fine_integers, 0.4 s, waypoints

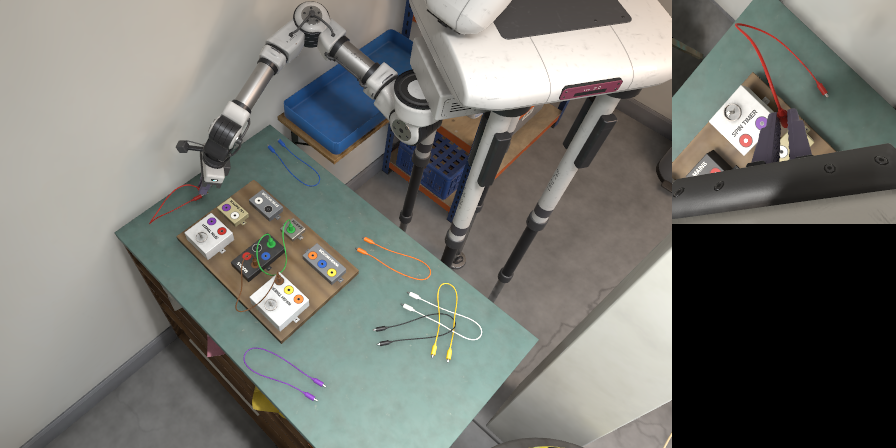R 801 -44 154, 40 -2 -92, -3 -100 1, 11. Base. Camera 678 909 1385, -14 -52 -84, -97 23 2
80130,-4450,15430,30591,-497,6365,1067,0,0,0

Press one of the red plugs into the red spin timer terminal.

77926,668,17058,26983,-4559,12335,0,-45,-1,0
